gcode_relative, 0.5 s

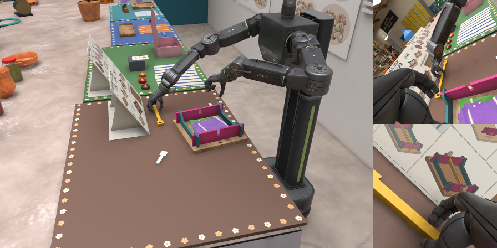R 707 -94 19, 0 0 -100, 100 3 0, 28, tips 13 20 104, 20 61 105, 5 60 105, -9 34 55, -18 33 50. L 471 193 229, 10 -15 -98, -57 80 -18, 50, tips 13 -8 104, 20 -70 105, 5 -71 105, -8 -33 56, -18 -33 50. Base. Camera 872 1422 851, -18 -83 -52, -97 23 -2

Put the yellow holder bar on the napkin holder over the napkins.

T1 G91 G1 X-0.3 Y0.0 Z-7.9 A0.0 B0.0 C0.0 S29.8
T1 M100 (thumb) 0.0 -1.4 0.1
T1 M100 (middle) 0.0 1.1 0.1
T1 M100 (ring) 0.2 0.5 1.3
T1 M100 (little) -0.3 -0.3 0.9
T2 G91 G1 X-0.6 Y-0.2 Z0.3 A0.0 B0.0 C0.0 S49.7
